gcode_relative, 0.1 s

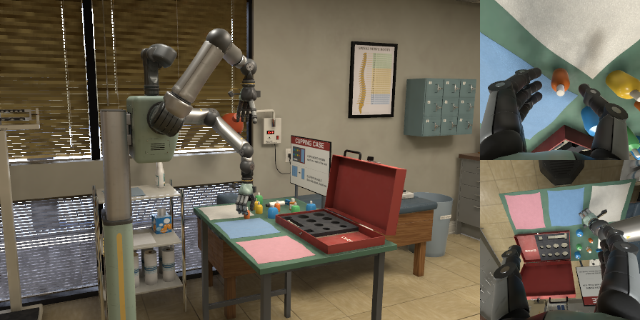R 483 -51 533, 0 0 -100, 0 100 0, 126, tips 0 -75 145, 23 74 147, 0 74 147, -23 74 147. L 552 130 48, 0 0 -100, 84 54 0, 60, tips 0 40 145, 23 -38 147, 0 -38 147, -23 -38 147. Base. Camera -222 -1747 631, 36 92 -15, 93 -36 0

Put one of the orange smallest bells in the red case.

T2 G91 G1 X-0.4 Y0.1 Z-4.6 A0.0 B0.0 C0.0 S60.4
